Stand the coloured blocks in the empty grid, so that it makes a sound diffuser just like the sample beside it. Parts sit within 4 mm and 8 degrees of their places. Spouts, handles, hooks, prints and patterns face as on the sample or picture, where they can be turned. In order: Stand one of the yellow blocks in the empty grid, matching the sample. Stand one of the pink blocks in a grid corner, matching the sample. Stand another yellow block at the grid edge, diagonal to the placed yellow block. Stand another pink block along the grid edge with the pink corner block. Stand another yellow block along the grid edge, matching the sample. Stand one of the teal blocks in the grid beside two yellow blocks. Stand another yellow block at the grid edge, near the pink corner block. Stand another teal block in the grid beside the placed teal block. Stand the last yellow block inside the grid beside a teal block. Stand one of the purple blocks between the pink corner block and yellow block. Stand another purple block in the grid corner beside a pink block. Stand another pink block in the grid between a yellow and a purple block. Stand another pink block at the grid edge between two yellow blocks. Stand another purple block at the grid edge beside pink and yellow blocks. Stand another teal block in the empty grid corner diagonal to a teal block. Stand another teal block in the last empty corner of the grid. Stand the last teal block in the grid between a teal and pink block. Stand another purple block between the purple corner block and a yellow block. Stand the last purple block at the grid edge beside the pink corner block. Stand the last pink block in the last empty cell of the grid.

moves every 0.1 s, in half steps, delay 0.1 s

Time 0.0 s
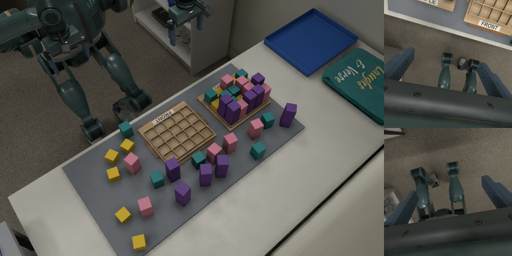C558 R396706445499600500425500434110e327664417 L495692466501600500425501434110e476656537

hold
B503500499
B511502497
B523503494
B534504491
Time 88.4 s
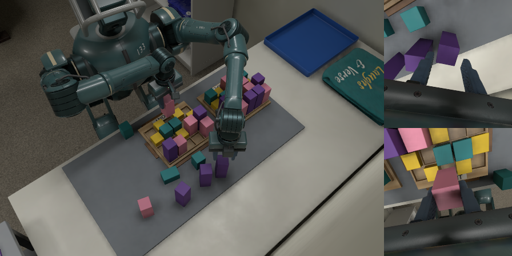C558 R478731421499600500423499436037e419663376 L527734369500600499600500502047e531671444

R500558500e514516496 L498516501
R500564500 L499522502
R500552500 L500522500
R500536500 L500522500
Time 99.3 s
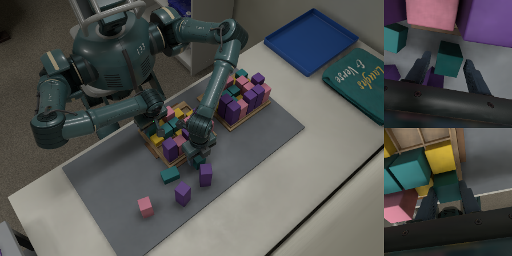C558 R461752408486598516423499436037e406679361 L507755378501600499582500557057e530671443

hold
hold
hold
R500500500501500498511 L500498500501500498460
L500498500501500498460
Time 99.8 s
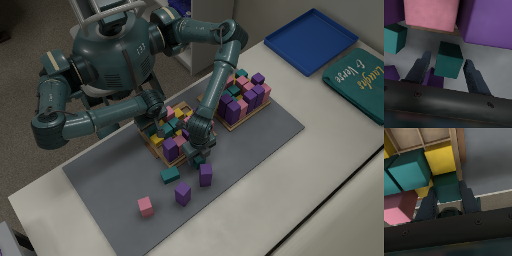C558 R461752408486598516423499436037e406679361 L506755378501600499582500557057e530671443

R500500500500500500500 L500500500500500500460
L502500501500500500460
L500500500500500500462
L500500500
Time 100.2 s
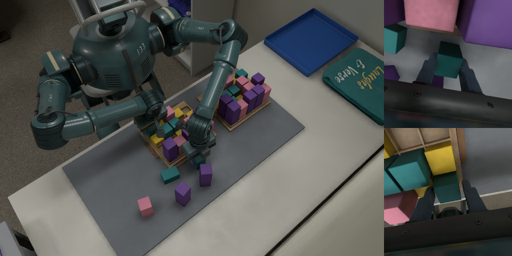C558 R461752408487598516423500436048e406679361 L507755378502600499582499557037e530671443

R500496500 L500496500
R499486502 L500486500
R500476500502508499500 L500466500
R500470500507520498500 L500446500
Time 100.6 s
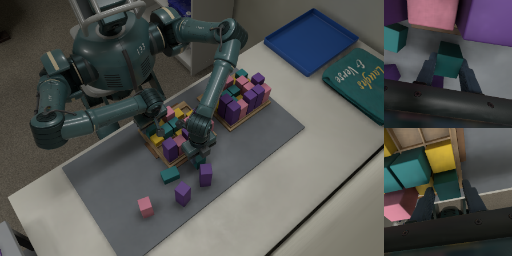C558 R461749408487598517421501438048e405678361 L507752378502600499582499557037e530670444

R499468498511530499500 L499426502
R498466491513532498500 L498412506
R495470482513534498500e448496491 L500410508500510500500
R493478473513536498500 L497424512500524500500
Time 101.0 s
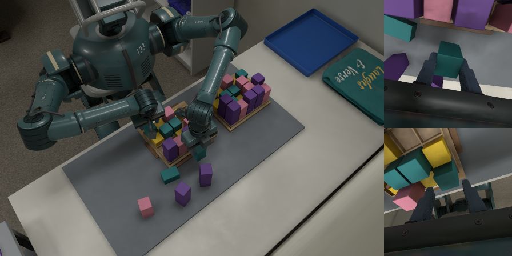C558 R461743407493596527410506456048e399678360 L506736379502600499583499556037e529665448

R493488467513536498500 L495436517500534500500
R494496463513534498500 L495440524502536501500
R496502463513534498500 L492444533502538501500e505480533
R498506462511534497500 L489452545500538500500e509480540
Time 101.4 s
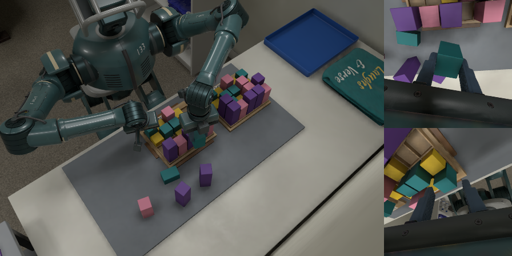C558 R459741398505592538402511486048e384681357 L505720384501600499595499530037e530659455

R500508463511534497500 L488466555500536500500e516486544
R504510464513534498500 L487480561502536501500e520492545
R506512466513534498500 L486492563502538501500e522498546
R508512465511536497500 L485498566502538501500
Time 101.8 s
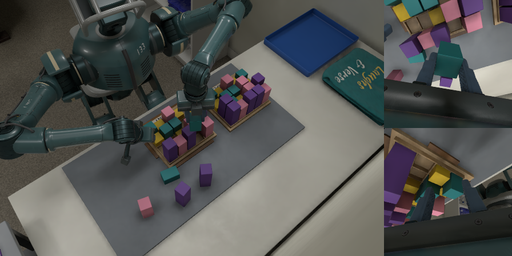C558 R460743390518588543402513513048e376685356 L502715397501600499600499502037e534657465

R510510465511536497500 L485498566500536500500
R512512466513534498500 L485500566500536500500
R514512467513534498500e479512500 L486504565502536501500
R516510465511534497500e481508501 L487510565502538501500
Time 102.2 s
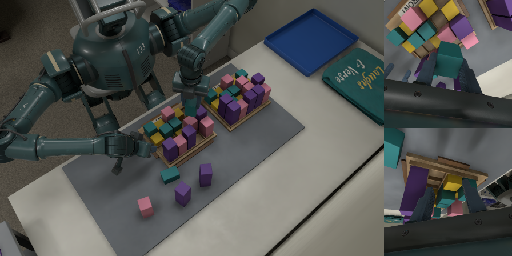C558 R463745383531584545409512541048e370689356 L499715412501600499596499474037e539659475

R518510466511534497500e485512500 L486516563502538501500
R520512466514536496500e487512501 L487524561502536501500
R522510467512534495500 L488532555500536500500
R523508465511534497500 L489540551500536500500
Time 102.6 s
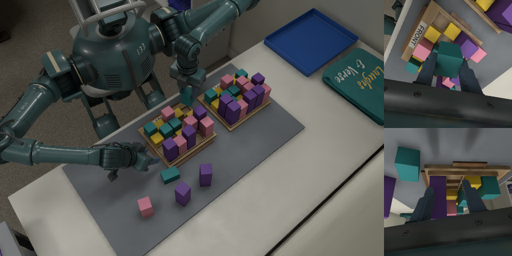C558 R466747376544579543422510561048e368691356 L496720424501600499587499450037e543661482

R525510465513534498500 L490550541502536501500e517522513
R528512468513534498500 L494556529502536501500e515522504
R528510468511534497500 L494556519500532500500e513522498
R529508471511532497500 L497552512500524500500e512520493
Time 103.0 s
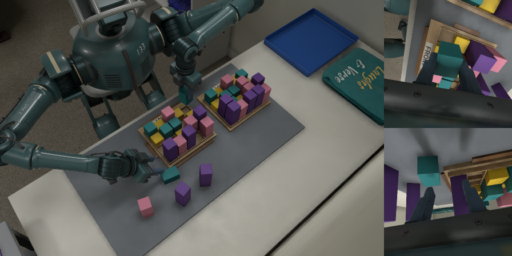C558 R472750369556574537441504580048e368693356 L494731432501600499570499428037e547667485

R524508476509526498500 L498542506500514500500
R518506482505518497500 L499530502
R509502490502510499500 L499516502
L500506500
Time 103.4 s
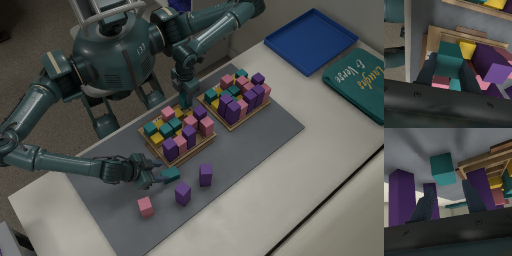C558 R477751364563571531456500590048e369693355 L494739433501600499563499422037e549670483

hold
hold
R500506500 L501514502499500502500
R502514501 L501530502
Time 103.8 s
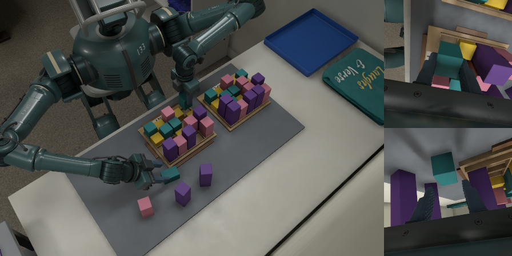C558 R477752364563571531456500590048e369693355 L494741433500600499563499422037e549671483

R502524501 L499542502
R500532500500498500500 L500544500
R500538500 L500534500
R500538500 L500522500
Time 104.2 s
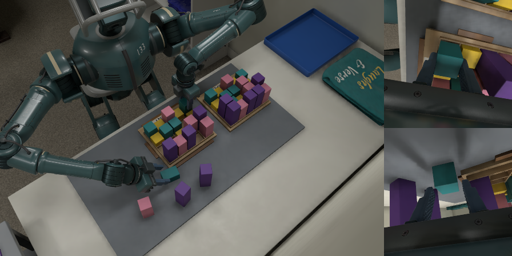C558 R477758364563571531455500589048e370697354 L494750434500600499563499422037e551675480

R500530500 L500516500e500500494
R500520500 L500514500
R500510500
hold
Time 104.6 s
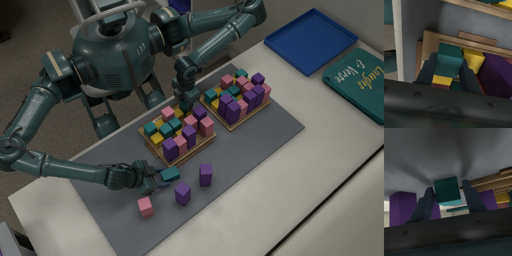C558 R477763364563571531455500590048e371699354 L494752434500600499563499422037e551675479

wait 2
R500500500500500500460 L500502500500500500520
R500500500500500500460
R500500500500500500460
R500500500500500500462
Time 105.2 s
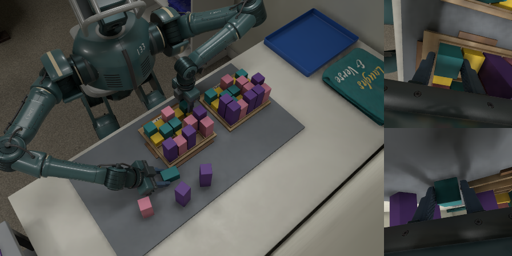C558 R477763364563571531455500590038e371699354 L494753434500600499563499422054e551675479

hold
hold
R500494500 L500496500
R500482500 L500492500
R498464499499500502500 L500484500
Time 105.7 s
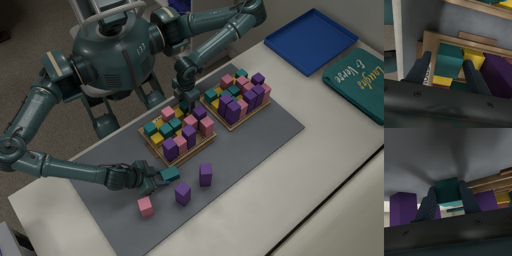C558 R477762364563571531456500590037e371698354 L494752434500600499563499422057e551675479

R498450499496498505500 L500476500
R498440499490496512500e510442509 L502466501
R496436499481494522500e525424514 L502456499
R494434498478492527500e533426516 L504448499
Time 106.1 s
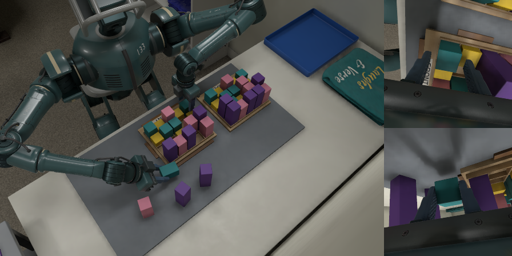C558 R477751364557577528454502589037e373687356 L494746433500600499563499422057e550673482

R493436496477492529500e534430520 L509446498
R490436497477490529500e535432523 L514446496
R490436499476490526500e534436526 L518446495
R484436506476490526500 L526452491
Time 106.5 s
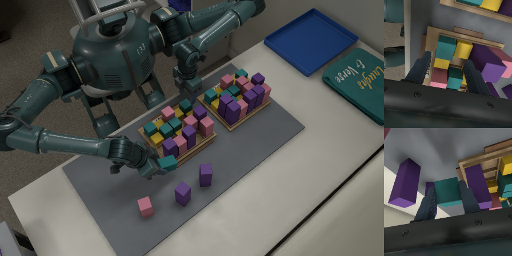C558 R475738363540590518448506585037e379675359 L496735433500600499563499422057e549671486

R473440513477492529500 L537462488
R462456522477492529500 L546476486
R451478532478492527500 L551490483
R445498538478490527500 L555500483
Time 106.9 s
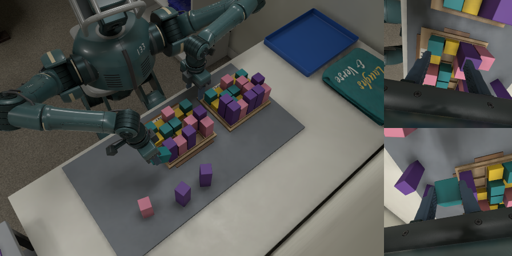C558 R469726365519598503440509580037e384663366 L504727431500600499563499422057e550672491

R443514538477490529500e508462531 L555502483e505512512
R445526538477492529500e516464532 L557502483
R448532535477492529500e523470528 L555502483501500498500
R449538533477492529500e532474528 L556502481
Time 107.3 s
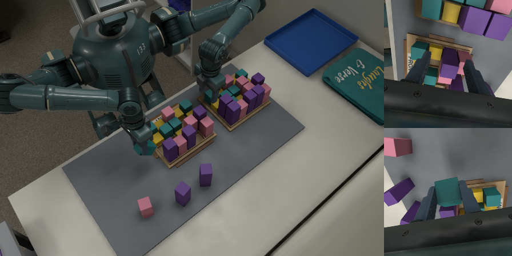C558 R457728374499599485433510574037e385654373 L516727427500600499563500422057e552675494

R451538532478492527500e540476528 L556502481
R453536532478490527500 L555500483
R451536534477490529500 L555500483
R453536532478492527500 L553502484
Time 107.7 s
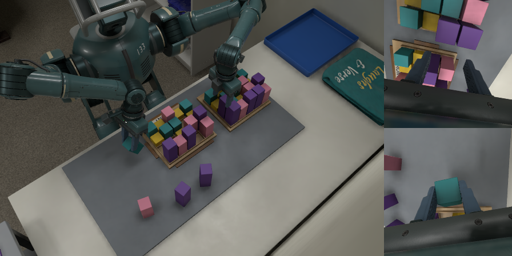C558 R446736381480592467426507567037e393649379 L529727423500600500563500422057e553678494

R453536532478492527500 L553502484
R456534531478492527500 L546500486
R461530528480494525500 L537500488
R469522522486494519500e558504536 L527500491
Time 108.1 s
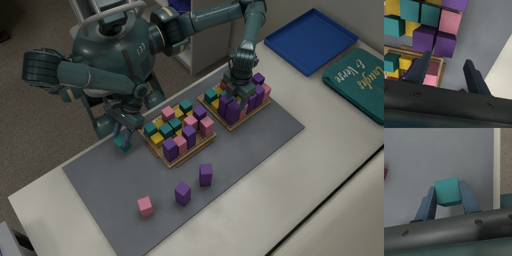C558 R434744389463577448420502560037e413648389 L541727419500600500563500422057e554680493

R479514515490496512500 L516500494
R490506507 L507500498
R497502503499500502500
hold
